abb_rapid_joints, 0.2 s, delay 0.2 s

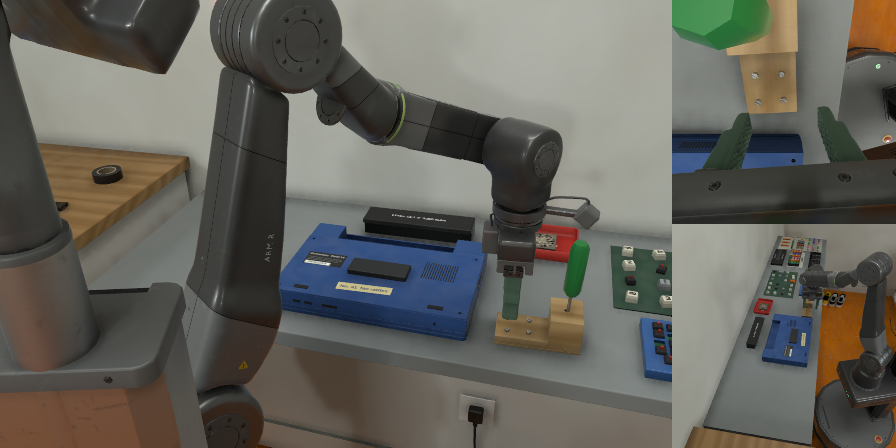R joints 54 27 87 0 66 50, 275 -413 898, 0 0 -100, -97 25 0, 60. Torso joints 326. Base. Camera -486 -192 1438, 88 3 -47, 0 -100 -5
MoveAbsJ [54.4,26.9,86.7,0.0,66.4,50.0], vmax, fine, tool0;
g_MoveTo 60.3;
Set_torso [325.7];
Set_base [0.0,0.0,0.0];

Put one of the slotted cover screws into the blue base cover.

MoveAbsJ [54.4,28.0,87.8,0.0,64.2,50.1], vmax, fine, tool0;
g_MoveTo 20.3;
Set_base [0.0,-0.1,0.0];
